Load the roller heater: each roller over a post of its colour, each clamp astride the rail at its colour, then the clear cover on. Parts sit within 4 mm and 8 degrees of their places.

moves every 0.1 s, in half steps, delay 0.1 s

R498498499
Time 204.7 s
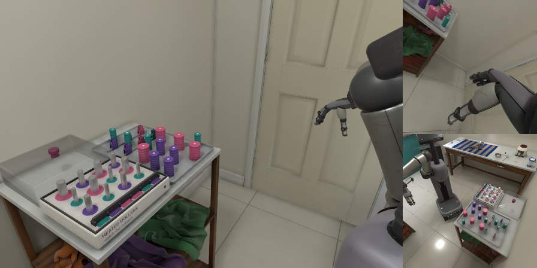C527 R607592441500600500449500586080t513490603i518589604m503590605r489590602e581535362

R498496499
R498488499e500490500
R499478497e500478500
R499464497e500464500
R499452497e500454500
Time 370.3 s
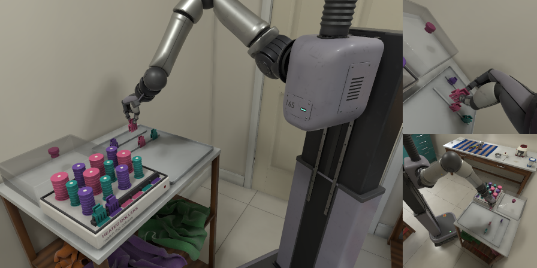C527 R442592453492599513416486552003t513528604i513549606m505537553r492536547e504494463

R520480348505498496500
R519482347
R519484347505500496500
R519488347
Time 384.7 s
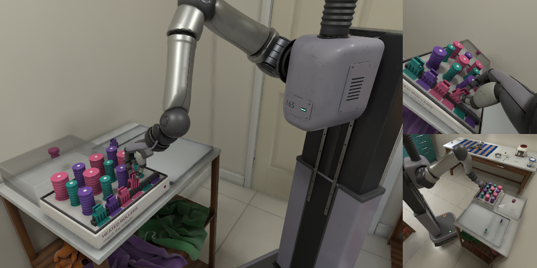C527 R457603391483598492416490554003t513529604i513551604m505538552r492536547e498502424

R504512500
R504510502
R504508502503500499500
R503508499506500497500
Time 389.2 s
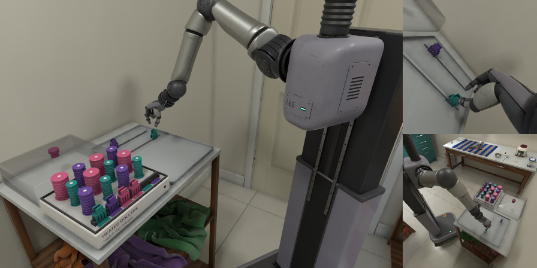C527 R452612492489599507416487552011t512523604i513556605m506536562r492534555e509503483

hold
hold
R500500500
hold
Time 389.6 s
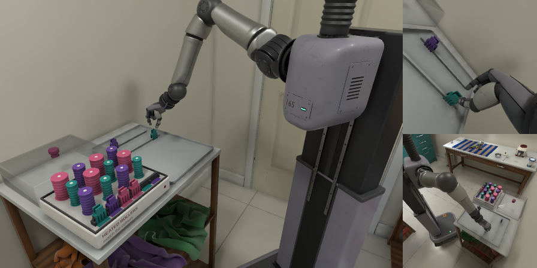C527 R452614494488599508416486552011t512523604i513556605m506536562r492534555e509507486

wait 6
R502512496499500502500
R500524496
R502532496
R499530497t500504500i500497500
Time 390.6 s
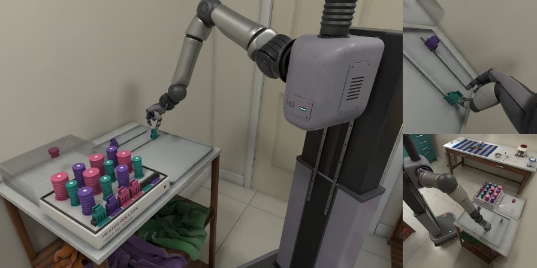C527 R452616494488599507416486552011t512523604i513556605m506536562r492534555e509508487

R501522498i500496500
R501512498t500504500
Rt500504500i500496500
R501502498i500496500
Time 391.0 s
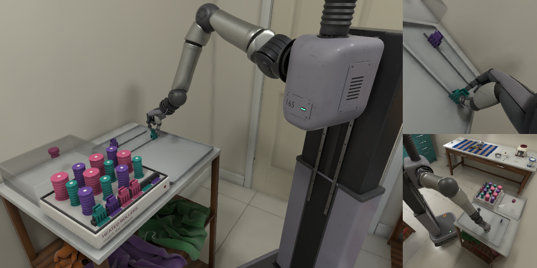C527 R452620494488599507416486552006t512526604i513553605m506536562r492534555e508513488

Rt500504500i500496500
Rt500502499i500497499
Rt501506498i501493498m500500498r500500498
Rt502510496i502490496m500500497
Rr500500497
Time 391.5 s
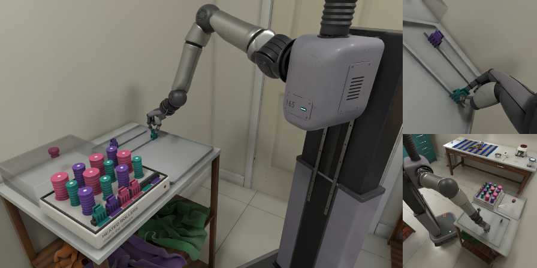C527 R452621494488599507416486552003t512528604i513551605m506536562r492534554e508513488

Rt501511497i502489496m500500497
R501490498m500500497r500500498
R500474500r500500498
R500450496m500500497r500500498
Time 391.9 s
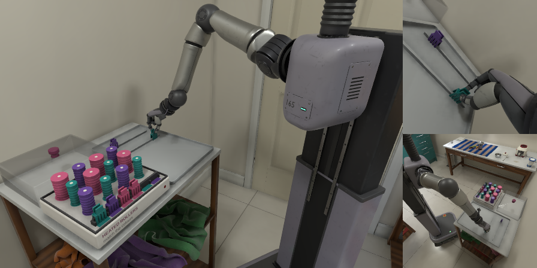C527 R452620494488599507416486552002t513528604i514550605m506536558r492534552e508513488

R502424492
R505412469i501490497m500500497r500500498e520422463
R509414437497500501500e518424453
R512426402496500503500
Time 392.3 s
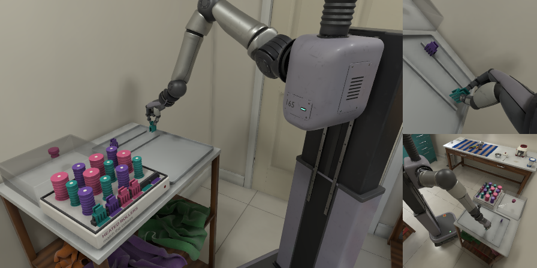C527 R452609492488599507416486552002t513529604i513550605m506537555r492534550e509504484

R515438379495500504500m500501498r500501498
R516448364494500503500
R518454357494500503500
R518460356494500503500e491466432
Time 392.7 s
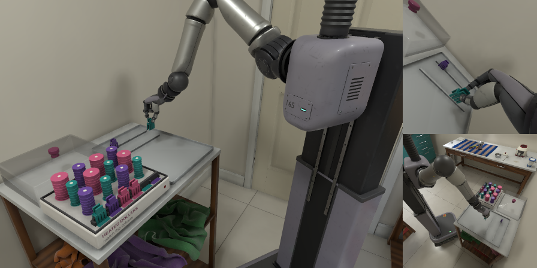C527 R454599473485599504416486552003t513529604i513551605m506537553r492535547e511493475

R518462353494500503500r499501499e492472430
R518464353494500503500e491476427
R518466353494500503500e491480423
R519470351494500503500e491484420
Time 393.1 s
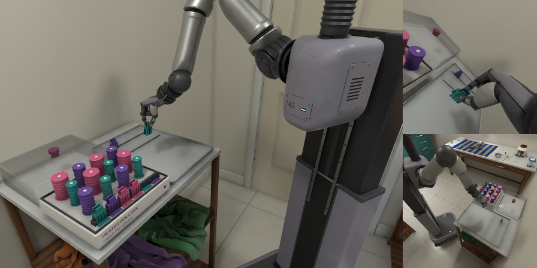C527 R457593449483599501417485553003t513529604i513551605m506538553r491536547e509488463

R519474351494500503500
R520482349494500503500
R520490349494500503500
R519508351494498503500
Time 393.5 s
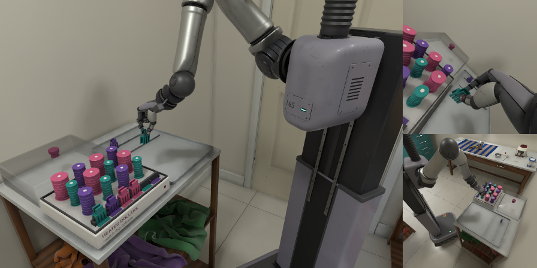C527 R459589426481598498417485554003t513529604i513551605m506538553r491536546e508486449

R518528357492498502500
R517550380
R513564412495500502500
R509564446
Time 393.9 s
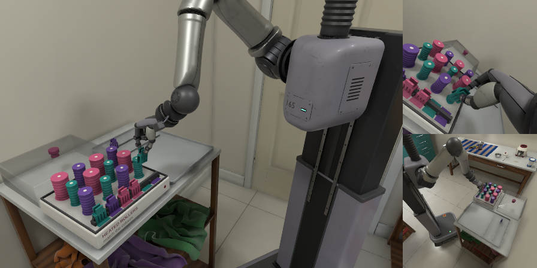C527 R462594404480598495417486554003t513529604i513551605m506538553r491536546e504490433

R505548473
R501528489
R502512496
hold
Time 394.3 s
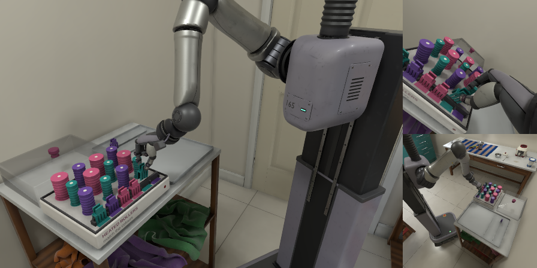C527 R462602399480598494417486554003t513529604i513551605m506538553r491536546e501498426

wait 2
R503500499499500497500
R503504499497500494500
R501508498
R500512500497502496500
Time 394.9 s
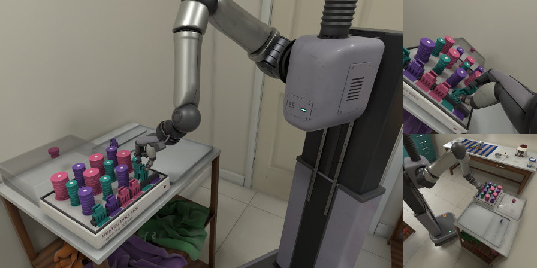C527 R462602399481598493417488554003t513529604i513551605m506538553r491536546e500498426

R502514501
R503514499
R503512499
R504510502
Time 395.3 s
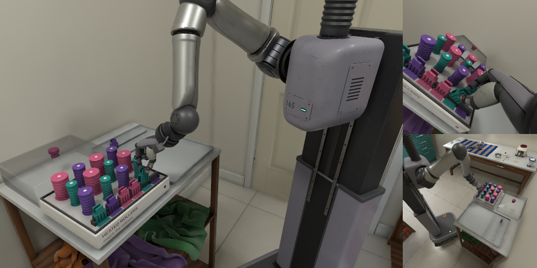C527 R462605399482598492417490555003t513529604i513551605m506538553r491536546e499500426

R504508502501500498500
R503508499505500496500
R500508496510500494500
R498508492514500491500
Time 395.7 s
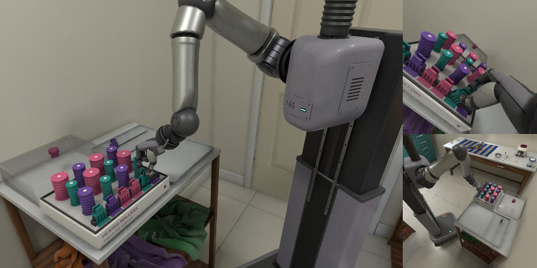C527 R463606399483598493417490555003t513529604i513551605m506538553r491536546e499501425

R496508491516500491500
R495508488517500489500
R496508491516500491500t501505498i501495498
Rt499500500i500499500
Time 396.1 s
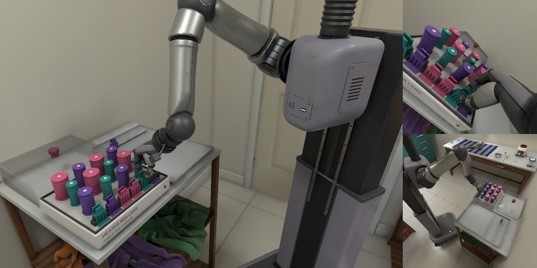C527 R462608398488599501417490554003t513529604i513551605m506538553r491536546e498503422

Rt500498500i500502500
Rt500497500i500503500
R503500499i500503500
hold
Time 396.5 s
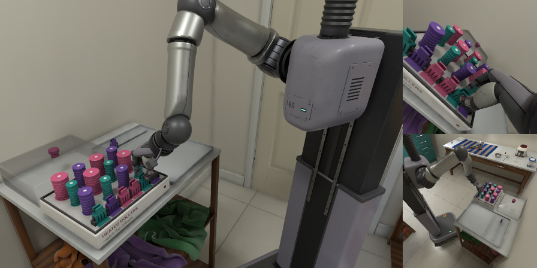C527 R461609398491599505416489554006t512527604i513553605m506538553r491536546e498504421

Rt500498500m500499504r500499503
Rm500499506r500499504
Rm500498506r501499504
Rm500500503r501499505
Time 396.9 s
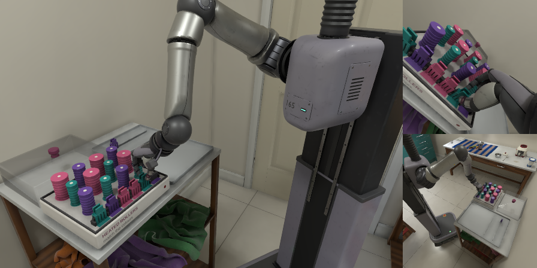C527 R462609398491599505416489554009t512524604i513555605m506536557r491535549e498504421

Rm500500502r500499505
Rm499500502r500499504
hold
Rm500500502r500500501
hold
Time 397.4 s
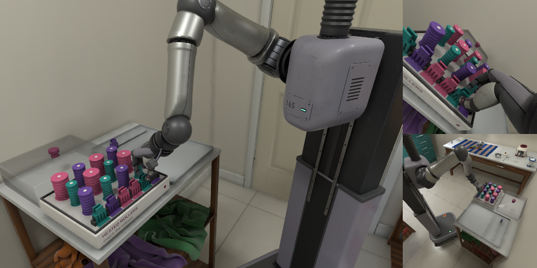C527 R462609398491599505416489554008t512524604i513555605m505536561r492534555e498504421

hold
Rm500501501
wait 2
R502484501
R501468503t501499500i500501500
R494448515
R484438530t500499500
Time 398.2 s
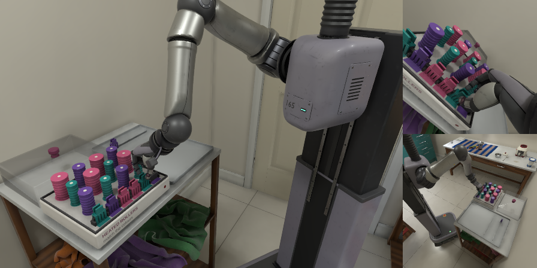C527 R461607398491599505416489554009t512524604i513555605m506537562r491534555e499503421

R467446562
R448460588
R437478609502498501500
R430492617
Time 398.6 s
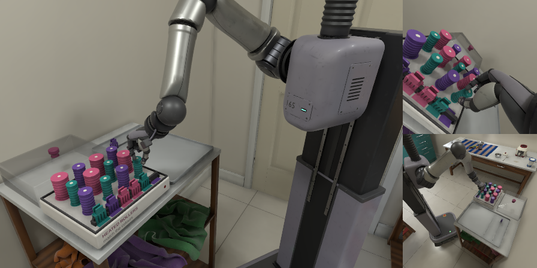C527 R457599406491599505416489554010t513523604i513556605m506537562r491534555e500497430

R430502621
R429508621501498503500
R430514621
R430516621
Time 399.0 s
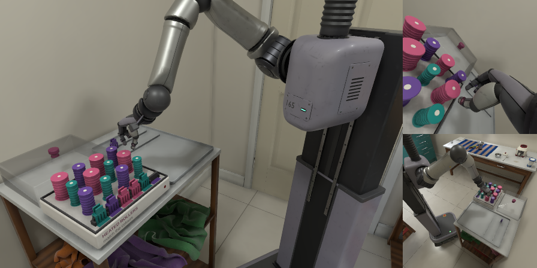C527 R445598425490599506416489553010t513523604i513556605m506537562r491534555e499496443

R431520620
R431522620504500502500
R430526617
R430528617
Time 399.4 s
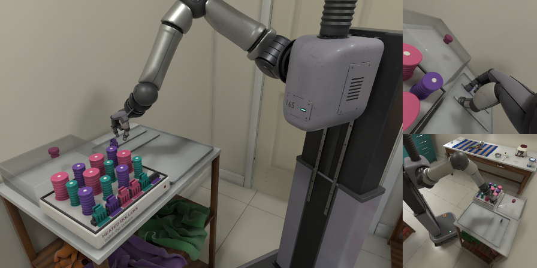C527 R433602444490599506416488552010t512523604i513556605m506537562r491534555e497501453

R431534615501498503500
R436540611501498503500
R448544592
R461544568
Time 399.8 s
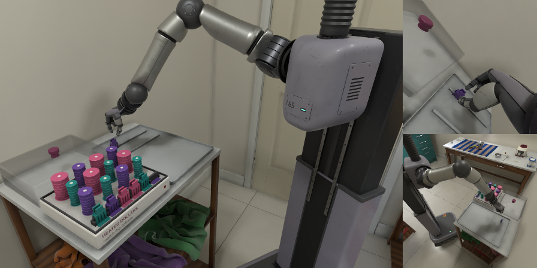C527 R422607463489599506415487552010t512523604i513556605m506537562r491534555e494509459

R478534541
R490522519
R496512507
hold
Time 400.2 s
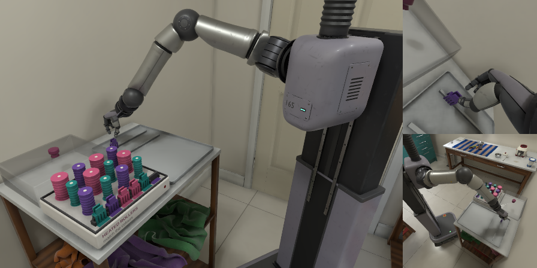C527 R417614472489599507415487551010t512523604i513556605m506537562r491534555e491517461

hold
R503498499502500501500
hold
hold
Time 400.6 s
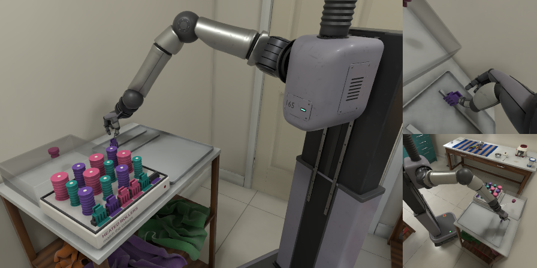C527 R416615472488599507415487551010t512523604i513556605m506537562r491534555e491518461

hold
R500510500
R500522500500502500500
R500530500
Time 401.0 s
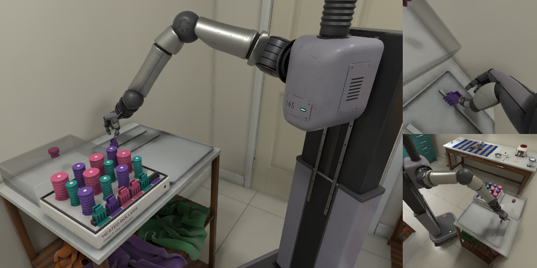C527 R417615472488599507415486551010t512523604i513556605m506537562r491534555e491518461

R503530499t500504500i500496500
R503522499i500495500
R503512499t500504500i500495500
Rt500504500i500494500
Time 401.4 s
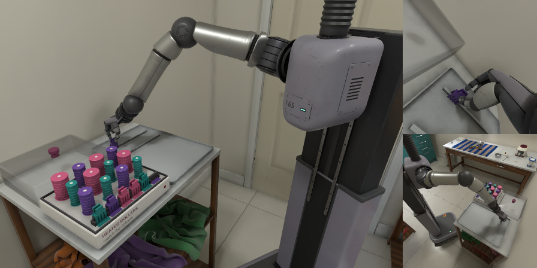C527 R416620472488599507416486552007t513525604i513553606m506537562r491534555e490522460

Rt500501500i500496500
R501500498t501503499i501495498
Rt501507498i502492497m500500498r500500498
Rt501511497i502490496m500500497
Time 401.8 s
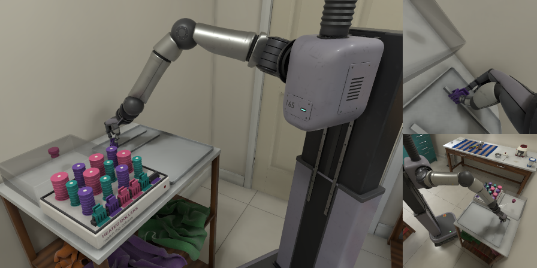C527 R416620472488599507416486552004t513526604i513550606m506537562r491534555e490523460

Rt501511497r500500497
Ri501489496m500500497
Rt501511497m500500497r500500498
R503490499r500500498
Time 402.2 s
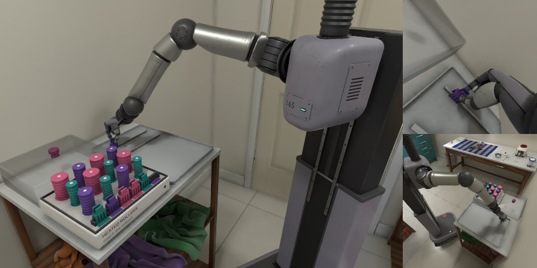C527 R416621472488599507416486552003t513527604i513549605m506537559r492534552e490523460

R503474499
R505450496m500500497r500500498
R509426491
R524412472499500502500r500501498e527424512
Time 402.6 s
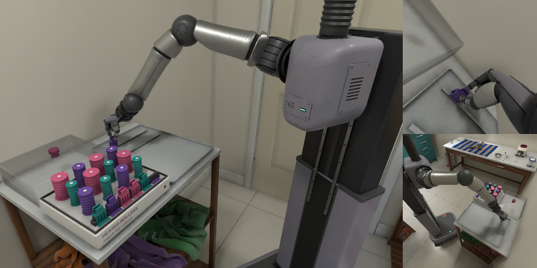C527 R416616472488599507416486552003t512528604i513549605m506537556r492534550e490520460

R545412445496500503500m500500498r500501498
R567424418494500503500
R581436400494500503500
R587444392494500503500m500501499r500501499
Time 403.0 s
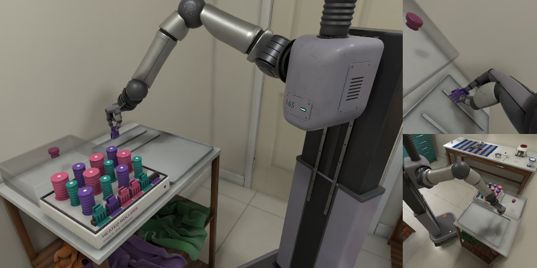C527 R423603463487599505416486552003t512528604i513549605m506537553r492535548e495507462

R589450389494500503500
R590452387494500503500
R591456385494500503500
R593458386495500502500e527456467
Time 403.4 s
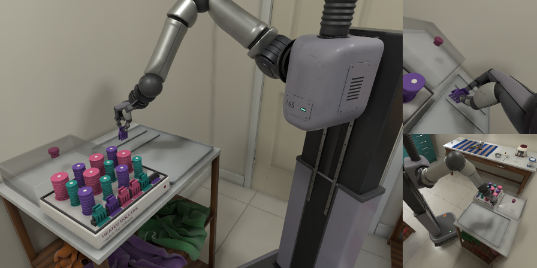C527 R437595446485599502416486553003t512528604i513549605m506538553r491536547e501496459

R593462386493500501500
R593470386492500502500
R594478385492500502500
R593500386494500503500
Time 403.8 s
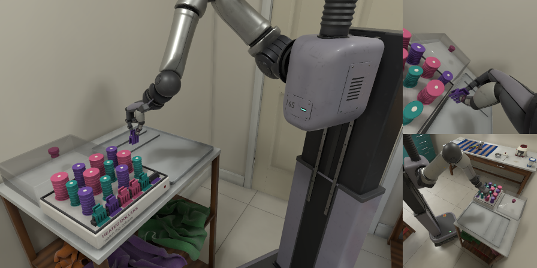C527 R452590427483599498417487554003t512528604i513549605m506538553r491536547e505490453

R587526392494500503500
R571552411495500502500
R549568438
R529564463
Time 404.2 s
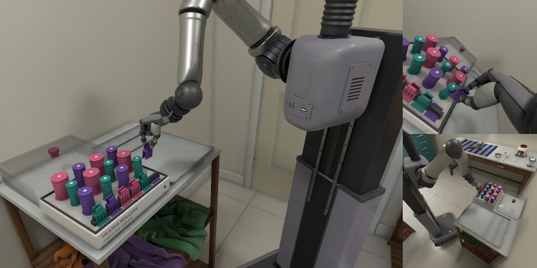C527 R465594411481598495417487554003t512528604i513549605m506538553r491536547e504490440

R515548481497500501500
R506528492
hold
hold
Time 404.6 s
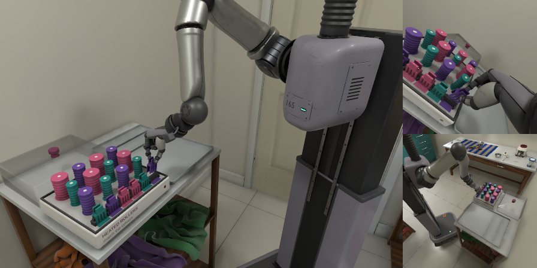C527 R467602408481598494417487554003t512528604i513549605m506538553r491536547e500496433

R503500499
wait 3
R501502498497500496500
R501506498495502493500
R500510500
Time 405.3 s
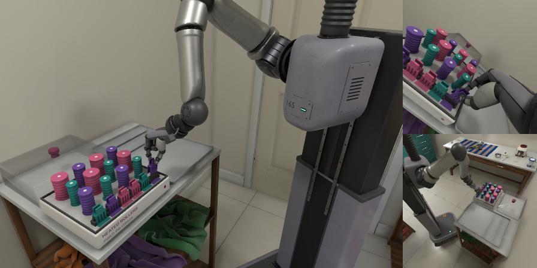C527 R467602407482598493417489554003t512528604i513549605m506538553r491536547e499497433

R500512500
R501512498
R503512499
R504510500
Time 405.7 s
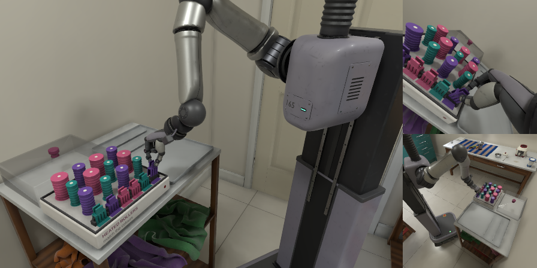C527 R467604408484598491417492555003t512528604i513549605m506538553r491536547e498498434

R505510503
R502508501504500497500
R501508498507500495500
R497508494513500493500
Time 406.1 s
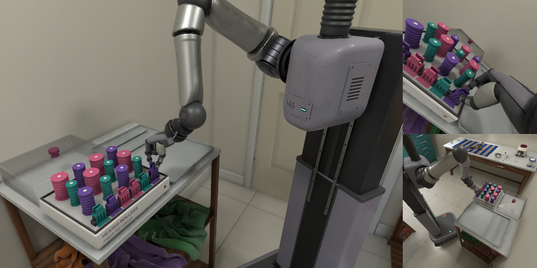C527 R467606408485599492417492555003t512528604i513549605m506538553r491536547e497499433

R497510489516500491500
R495510488517500489500t502511496i501490497
R497508489517500489500t502509498i501493498
R498506492t500503499i500497499
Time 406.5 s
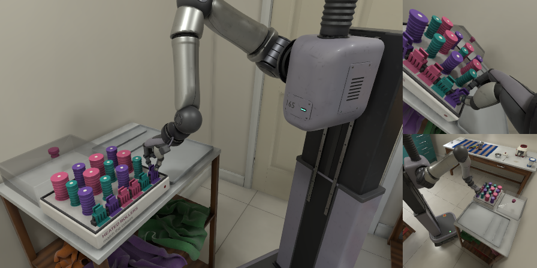C527 R467608407490599501417491555003t513528604i513550605m506538553r491536547e497501430

Rt500499500i500500499
R502500496503500499500t500497500i500502500
Rt500497500i500503500
Rt500497500
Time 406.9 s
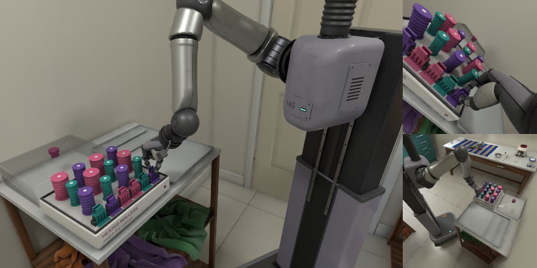C527 R467609406492600505416491554006t513526604i513551605m506538553r491536547e497502428

Rt500499500i500503500m500500501r500500501
Rt500499500m500499504r500499504
Rm500500505
Rm500499504r500499505
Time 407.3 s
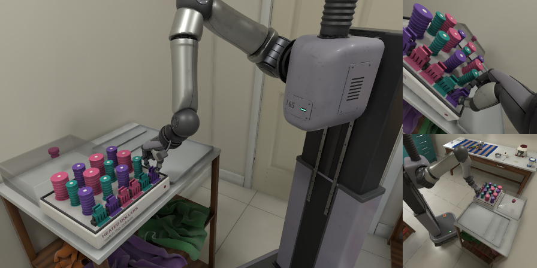C527 R467609406492600505416491554009t513524604i513555605m506537555r492535549e497502428

Rm500498504r500499504
Rm500499504r500499504
Rm499499503
hold
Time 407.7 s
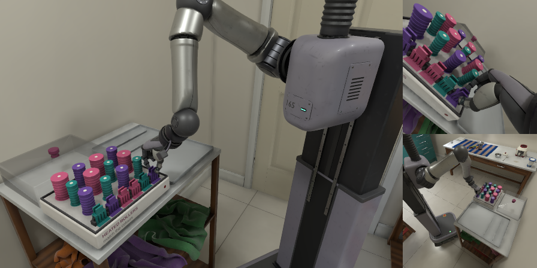C527 R467609406492600505416491554009t513524604i513555605m506536560r492534554e497502428

Rm500500502
R500490500
R500476500m500501501
R503458499
R503442499
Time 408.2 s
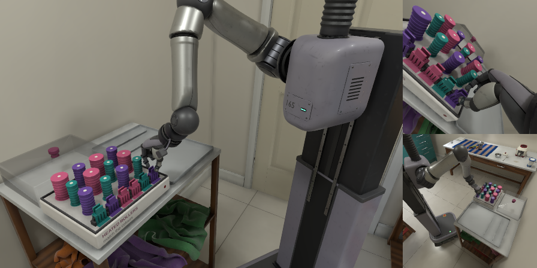C527 R466607406492600505416491554009t513524604i513555605m505536562r492534555e498501428

R503442499
R503454499
R503472499
hold
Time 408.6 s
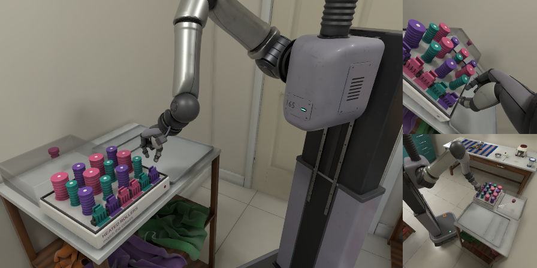C527 R467599406492600505416491554009t513524604i513555605m505536562r492534555e501495432

hold
hold
hold
B503502500
B511509500
